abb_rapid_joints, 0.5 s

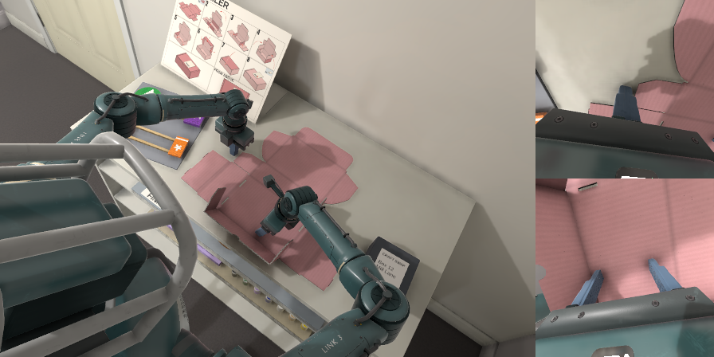R joints 78 21 -103 83 89 -56 -29, 474 -11 17, 0 31 -95, 100 0 0, 80. L joints 74 25 -92 53 84 -74 29, 589 222 12, 0 0 -100, 0 -100 0, 0. Torso joints 424. Base. Camera 65 -217 968, 46 26 -85, 62 -78 9
T_ROB_R: MoveAbsJ [77.7,21.4,-102.9,83.4,89.4,-55.6,-29.4], vmax, fine, tool0;
T_ROB_R: g_MoveTo 79.6;
T_ROB_L: MoveAbsJ [74.4,25.2,-92.2,52.7,84.1,-74.5,28.6], vmax, fine, tool0;
T_ROB_L: g_MoveTo 0.0;
Set_torso [424.3];
Set_base [0.0,0.0,0.0];

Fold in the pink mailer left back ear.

T_ROB_R: MoveAbsJ [76.9,21.0,-103.2,82.5,89.6,-55.4,-29.8], vmax, fine, tool0;
T_ROB_R: g_MoveTo 80.1;
T_ROB_L: MoveAbsJ [75.2,24.5,-91.8,54.0,84.0,-75.6,30.2], vmax, fine, tool0;
T_ROB_L: g_MoveTo 0.7;
